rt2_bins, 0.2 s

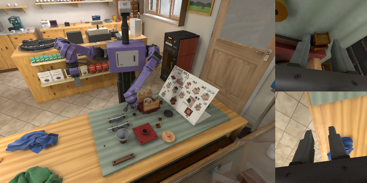R 481 -360 325, 0 0 -100, 97 24 0, 30. L 450 -5 43, -45 15 -88, -72 -65 26, 41. Base. Camera 1300 -119 816, -79 14 -59, 18 98 -1

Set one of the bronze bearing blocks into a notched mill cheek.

0 128 128 128 128 128 128 175 128 128 128 128 128 128 234 128 128 128
